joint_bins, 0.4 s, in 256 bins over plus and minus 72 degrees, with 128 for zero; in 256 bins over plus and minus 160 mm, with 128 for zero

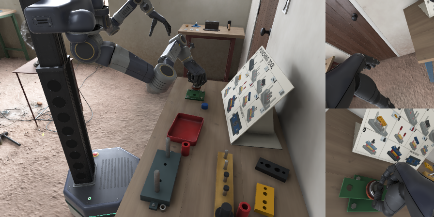R joints 3 65 -71 72 23 -107 98, 563 -40 887, 0 0 -100, 72 -69 0, 8, tips 18 30 107, 18 62 108, 6 44 68, -10 40 60, -21 39 55. L joints 78 73 -54 116 70 -96 24, 424 337 1053, 0 0 -100, -100 0 0, 96, tips 15 12 123, 21 -106 124, 4 -106 125, -13 -107 122, -28 -104 102. Torso joints 550. Base. Camera 228 -1031 1425, 13 82 -55, 99 -15 0

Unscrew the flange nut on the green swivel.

156 128 116 151 142 170 69 0 128 128 128 128 128 128 128 128 126 128 129 127 128 129 126 128 128 128 128 128 128 128 255 128 128 128 128 128 128 128 128 128 128 128 128 128 128 128 128 128 128 128
